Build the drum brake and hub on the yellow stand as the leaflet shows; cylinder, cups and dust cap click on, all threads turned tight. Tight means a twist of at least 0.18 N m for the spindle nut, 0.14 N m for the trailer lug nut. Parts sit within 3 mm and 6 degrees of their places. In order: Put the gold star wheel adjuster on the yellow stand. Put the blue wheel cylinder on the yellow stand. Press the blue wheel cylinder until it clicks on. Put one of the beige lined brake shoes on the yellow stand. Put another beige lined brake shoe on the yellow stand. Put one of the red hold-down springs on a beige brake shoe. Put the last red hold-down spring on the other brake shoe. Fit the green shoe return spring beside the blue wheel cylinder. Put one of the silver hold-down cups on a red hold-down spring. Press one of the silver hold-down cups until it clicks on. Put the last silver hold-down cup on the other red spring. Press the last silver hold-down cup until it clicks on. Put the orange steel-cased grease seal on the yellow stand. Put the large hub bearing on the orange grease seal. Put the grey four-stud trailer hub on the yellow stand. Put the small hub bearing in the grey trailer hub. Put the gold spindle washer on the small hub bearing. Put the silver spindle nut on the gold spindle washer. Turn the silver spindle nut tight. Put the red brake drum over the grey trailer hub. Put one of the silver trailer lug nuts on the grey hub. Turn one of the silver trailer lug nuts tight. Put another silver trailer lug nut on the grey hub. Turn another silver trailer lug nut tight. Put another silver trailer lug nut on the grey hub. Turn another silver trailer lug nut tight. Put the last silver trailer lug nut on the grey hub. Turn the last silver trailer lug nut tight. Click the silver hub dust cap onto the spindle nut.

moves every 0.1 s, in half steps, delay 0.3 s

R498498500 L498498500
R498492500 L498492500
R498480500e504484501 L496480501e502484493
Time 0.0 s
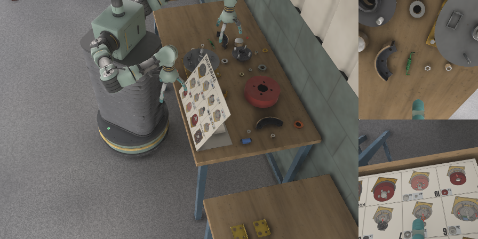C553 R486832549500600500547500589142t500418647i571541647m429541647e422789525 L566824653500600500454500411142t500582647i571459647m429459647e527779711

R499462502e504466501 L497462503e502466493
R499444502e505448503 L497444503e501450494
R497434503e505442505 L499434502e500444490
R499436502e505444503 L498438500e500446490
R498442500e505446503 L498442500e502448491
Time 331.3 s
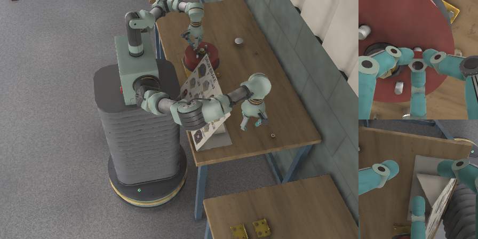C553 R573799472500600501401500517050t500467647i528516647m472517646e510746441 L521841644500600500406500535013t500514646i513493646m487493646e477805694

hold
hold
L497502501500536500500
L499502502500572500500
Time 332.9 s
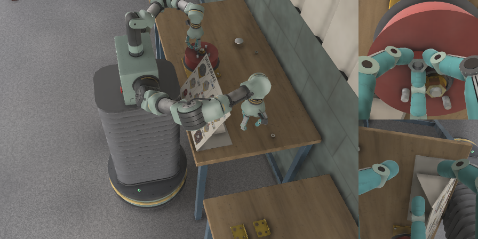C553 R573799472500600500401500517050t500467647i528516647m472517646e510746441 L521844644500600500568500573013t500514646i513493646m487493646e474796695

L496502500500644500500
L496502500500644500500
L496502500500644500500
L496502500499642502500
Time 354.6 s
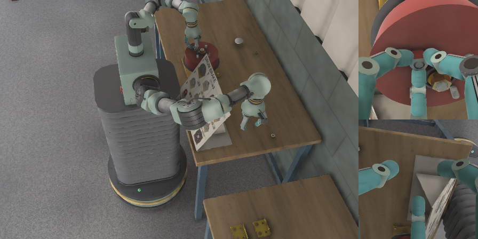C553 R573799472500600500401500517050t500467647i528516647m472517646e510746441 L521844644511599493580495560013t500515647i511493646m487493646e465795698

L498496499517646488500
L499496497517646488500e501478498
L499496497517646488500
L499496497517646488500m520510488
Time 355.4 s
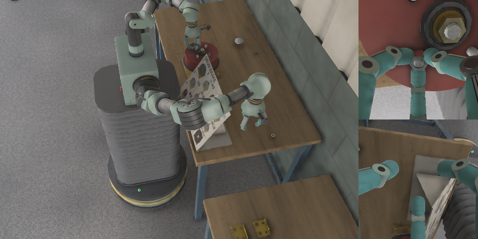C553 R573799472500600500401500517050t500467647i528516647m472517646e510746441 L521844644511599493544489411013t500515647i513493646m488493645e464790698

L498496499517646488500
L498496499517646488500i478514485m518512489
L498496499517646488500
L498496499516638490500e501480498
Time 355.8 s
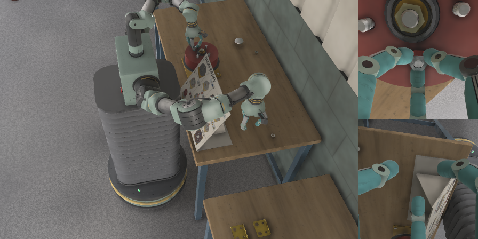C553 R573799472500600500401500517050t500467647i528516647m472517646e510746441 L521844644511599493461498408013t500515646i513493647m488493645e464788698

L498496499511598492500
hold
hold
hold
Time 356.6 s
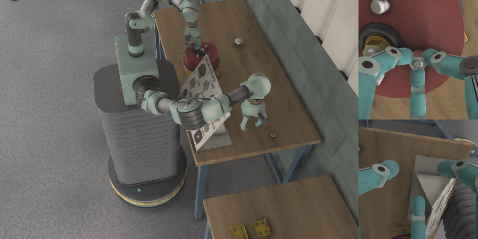C553 R573799472500600500401500517050t500467647i528516647m472517646e510746441 L521844644512599493402510481013t500514646i513492647m488492645e463785698

L498472499495458502500t500502500i502499500m498499500
L498474499491424505500t500502499i502498499m498499499
L498484499488394507500t500502500i503498500m498499500
L496494498484374510500i503498500
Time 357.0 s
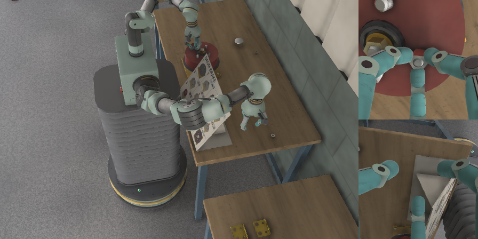C553 R573799472500600500401500517050t500467647i528516647m472517646e510746441 L521843644512599493404510474017t500516647i514492647m486491646e464785698

L497498501482366509500t500502500m498499501
L497498501482362509500
L497498501484362510500t500501500
L498498499484362510500
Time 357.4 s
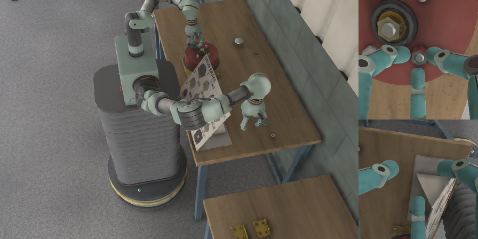C553 R573799472500600501401500517050t500467647i528516647m472517646e510746441 L521840644512599493445500417022t500519646i517490647m484490646e464786698

L498498499484362510500m499500500
L498498499482362509500e505510498
L498498499482362509500
L497498501484364510500
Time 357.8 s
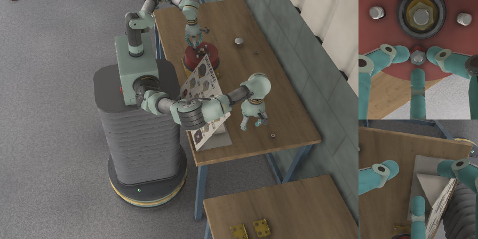C553 R573799472500600501401500517050t500467647i528516647m472517646e510746441 L521840644512599493523490403024t500520646i518490647m483490646e464789698

L497498501484364510500
L498498499484362510500
L498498499484362510500
L498498499482362509500e505512498
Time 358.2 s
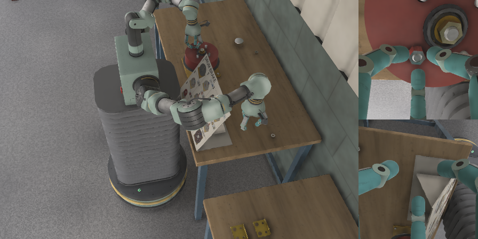C553 R573799472500600501401500517050t500467647i528516647m472517646e510746441 L521840644512599493581486443024t500520646i518490647m483490646e464790698

L498498499482362509500
L497498501482362509500
L496498500484362510500
L497498501484362510500
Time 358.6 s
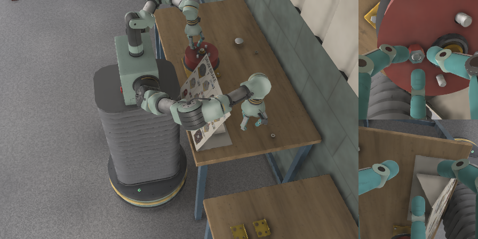C553 R573799472500600501401500517050t500467647i528516647m472517646e510746441 L521840644512599493594491532024t500520646i518490647m483490646e465793698

L498498499484364510500
L498498499482364509500e505512498
L498498499482362509500
L496498498481362511500
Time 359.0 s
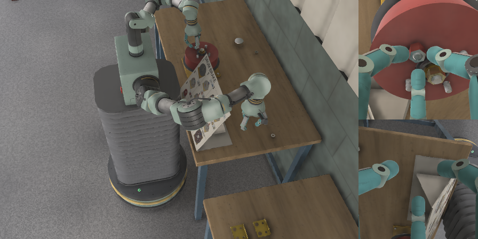C553 R573799472500600501401500517050t500467647i528516647m472517646e510746441 L521840644512599493541501591024t500520646i518490647m483490646e466796698

L498498499484368510500
L498510499487394509500
L497520501491426505500
L497520501495462502500
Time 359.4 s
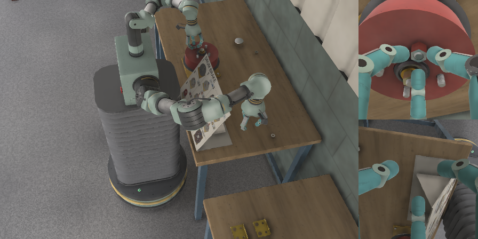C553 R573799472500600501401500517050t500467647i528516647m472517646e510746441 L521840644512599492462512592024t500520646i518490647m483490646e466798698

L497510501497484501500
hold
hold
hold
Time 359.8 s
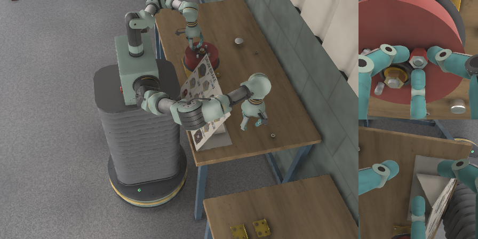C553 R573799472500600501401500517050t500467647i528516647m472517646e510746441 L521843644512599492434514574024t500520646i518490647m483490646e466801698

Lt500495500i495503500m504502500
L498498499502502501500
L498498499503506499500t500495500i495503500m504502500
L498498499501510498500t500501500i495503499m502501500
L498498499502520496500t500491496i488507493m511507494
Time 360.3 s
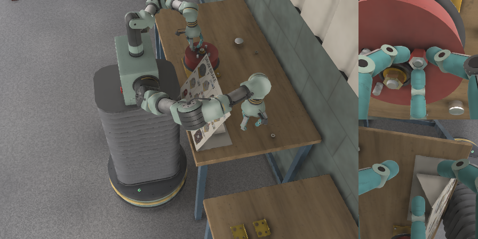C553 R573799472500600501401500517050t500467647i528516647m472517646e510746441 L521844644512599492434514574020t500517647i516491647m484491646e466801698

L498498499504538497500t500481489i477513483m523513484
L498498499509574495500t500479488i476514482m524513483
L500496500513608491500t500482490i479513485m522512485
L500496500516632490500t500482490i479514485m523512485
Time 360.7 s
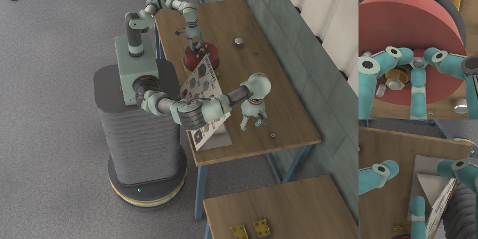C553 R573799472500600501401500517050t500467647i528516647m472517646e510746441 L521844644512599492440513579014t500515646i512493647m486493646e466801698

L498496499517640488500t500481490i478514484m523512484
L498496499517644488500t500479488i475516481m526514481
L500496500517644488500t500477487i474517480m528515480e499476502
L500496500517644488500t500475485i472518478m530516477
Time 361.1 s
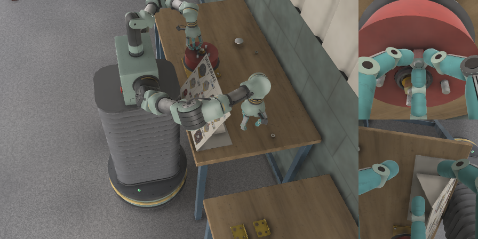C553 R573799472500600500401500517050t500467647i528516647m472517646e510746441 L521844644511599492499508600013t500515646i512493646m487493646e466799698

L500496500518644486500m530515477
L498496499518644486500t500475484
L499496497518646486500i473518478
L499496497519646489500
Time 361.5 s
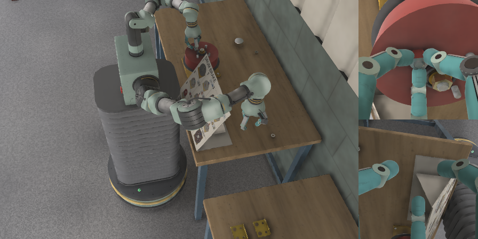C553 R573799472500600500401500517050t500467647i528516647m472517646e510746441 L521844644511599492575497567013t500515646i511493645m487494646e465795698

L499496497517644488500
L499496497517644488500
L499496497517644488500
L499496497517644488500
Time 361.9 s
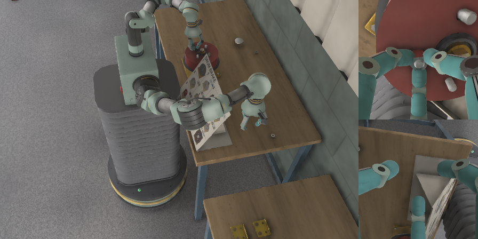C553 R573799472500600500401500517050t500467647i528516647m472517646e510746441 L521844644511599493596487476012t500515646i511493645m487494645e465793698

L499496497517644488500m529514479e497478501
L499496497517646488500
L498496499517646488500
L497496496517646488500
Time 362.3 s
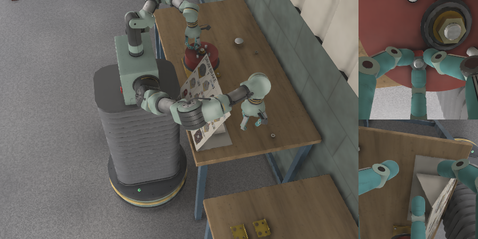C553 R573799472500600500401500517050t500467647i528516647m472517646e510746441 L521844644511599493553488416012t500515646i512493646m488494644e465791698

L497496496515644487500
L497496496515644487500i471519476m527515480
L496496498514636489500
L496496498512598493500
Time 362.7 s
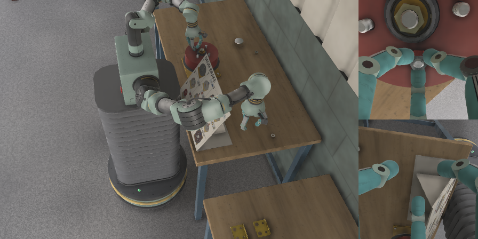C553 R573799472500600500401500517050t500467647i528516647m472517646e510746441 L521844644511599493460498408012t500514646i512493646m488493644e464787698

L496496498506552496500
Li475524476m531511479
hold
Li477526477m533509479
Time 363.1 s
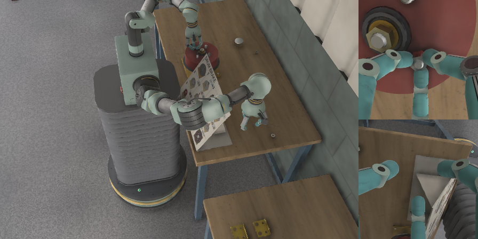C553 R573799472500600501401500517050t500467647i528516647m472517646e510746441 L521844644512599493414507449013t500514646i509490646m485496645e464786698

hold
L496496500501506498500
L497496501501516498500t499476485i477527476m534508479
L497496501501518498500
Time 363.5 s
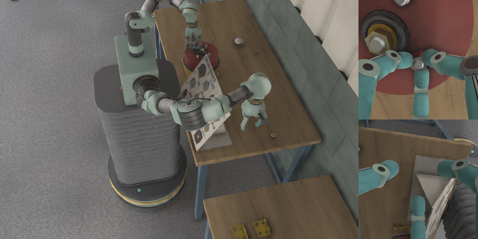C553 R573799472500600501401500517050t500467647i528516647m472517646e509746441 L521844644511599493413506450013t500514645i509490646m485496645e464786698

L497496501501514498500t499476485i478528476m534507479
hold
hold
Lt499476485i478529475m534506479
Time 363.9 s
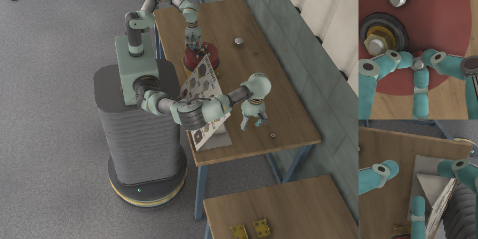C553 R573799472500600501401500517050t500467647i528516647m472517646e509746441 L521844644511599493410507457013t500514645i509490646m485496645e464786698

hold
L496496500501504498500t499476485i479530475
L496496500501516498500t499476485m535505479
L496496500502526496500t499476485
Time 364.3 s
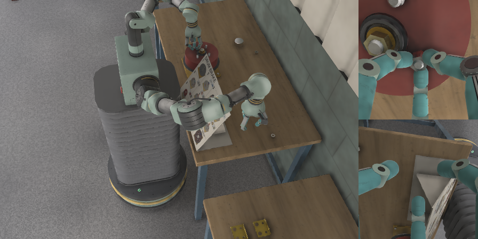C553 R573799472500600501401500517050t500467647i528516647m472517646e510746441 L521844644511599493410507458013t500514646i510490646m485495645e464786698

L497496501501524498500t499476485i479531474
L497496501501516498500t498476485m535504479
Lt498476485
Lt498476485i479532474
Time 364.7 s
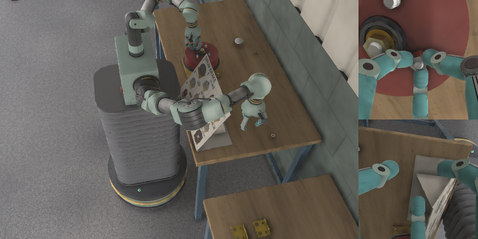C553 R573799472500600501401500517050t500467647i528516647m472517646e510746441 L521844644512599493407509466013t500514645i510490646m485495645e464786698

Lt498476484m535503479
Lt498475484i479532473
Lt499487493i484516487m520503491
L496494500t500500501i499500500m500501500
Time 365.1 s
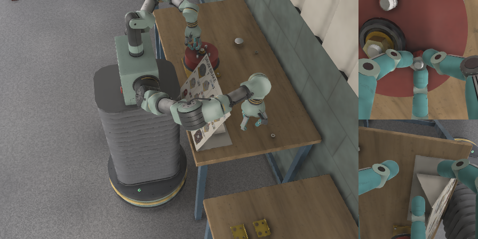C553 R573799472500600501401500517050t500467647i528516647m472517646e510746441 L521844644512599493405509469013t500514646i510491646m485495645e464786698

L497488501t500501500i501499500m499499500
L497480501t500502500i503500500m499498500
L496468503500496500500t500502499i503500499m499498499
L497456507500486500500t500502499
L498454514502468501500t500502500i504499500m500499500
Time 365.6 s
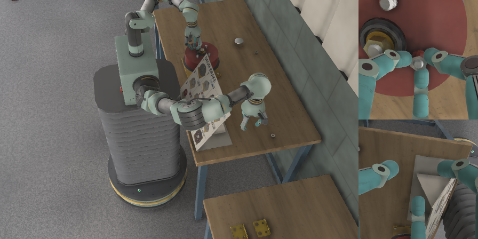C553 R573799472500600501401500517050t500467647i528516647m472517646e510746441 L521843644512599493405509470017t500516647i511488647m483495646e464786698

L498462523501448503500i504500500m500498501
L498478532501430503500t500502501m500497502
L497490539500422504500i502501500
L498500541500418504500
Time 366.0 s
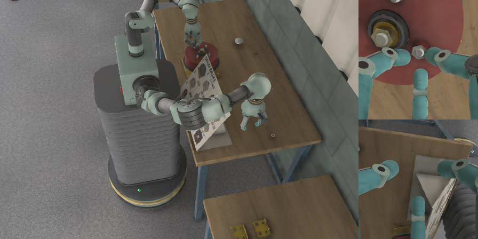C553 R573799472500600501401500517050t500467647i528516647m472517646e510746441 L521837645512599494408509463021t500519646i514489646m483493645e463783698

L497504543500418504500m500499500e493500501
L498506541500418504500
L496506540500420504500
L496508540500420504500
